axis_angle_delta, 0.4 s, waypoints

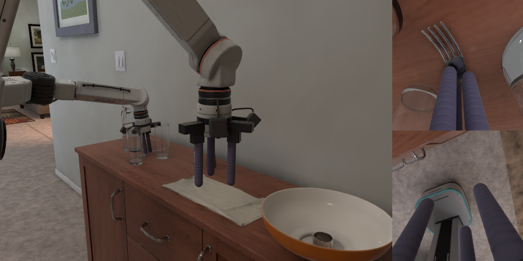R 486 -337 202, 0 0 -100, 43 -90 0, 59. L 789 412 22, 12 -2 -99, 4 100 -2, 11. Camera 47 -792 457, 63 74 -24, 76 -65 0

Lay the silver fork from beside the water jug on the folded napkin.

right position: 0.0 0.0 0.0
left position: -2.4 -1.0 0.0; rotation: -0.20 0.95 0.23 12.3; gripper: 1.0
